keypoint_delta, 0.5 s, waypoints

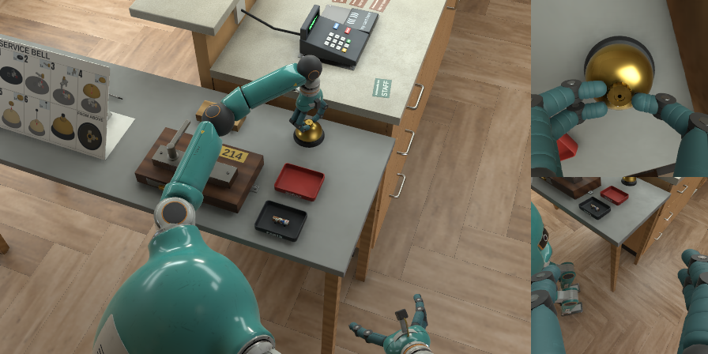R 199 1249 599, -19 56 81, 95 -11 30, 126, tips 0 -75 146, 12 74 147, -12 74 147. L 69 1464 1355, 1 100 0, 79 0 61, 23, tips 0 21 130, 12 -20 131, -12 -19 130. Base. Camera 1520, -4 79 62, 100 5 0

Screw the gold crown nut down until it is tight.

R500500501 L500500502455500520545500480t500500500m500500500 B500500500
